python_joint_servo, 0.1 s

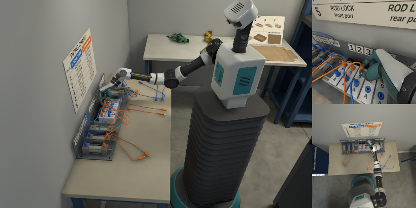R joints 41 17 63 47 -60 8, 671 -267 939, 14 60 -78, 99 -16 6, 2, tips 15 34 124, 17 58 125, 7 45 63, -11 43 56, -22 42 51. Torso joints 399. Base. Camera 607 956 1864, -17 -77 -61, -98 20 2
arm.servo_j([0.710, 0.294, 1.093, 0.814, -1.056, 0.141])
arm.gripper.move(0.002)
arm.move_thumb(0.015, 0.034, 0.124)
arm.move_index(0.017, 0.058, 0.125)
arm.move_middle(0.007, 0.045, 0.063)
arm.move_ring(-0.011, 0.043, 0.056)
arm.move_little(-0.022, 0.042, 0.051)
torso.move(0.399)
base.move(0.000, 0.000, 0.000)

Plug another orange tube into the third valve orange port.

arm.servo_j([0.711, 0.293, 1.095, 0.811, -1.060, 0.146])
arm.gripper.move(0.000)
arm.move_thumb(0.017, 0.048, 0.120)
arm.move_index(0.018, 0.044, 0.120)
arm.move_ring(-0.011, 0.043, 0.055)
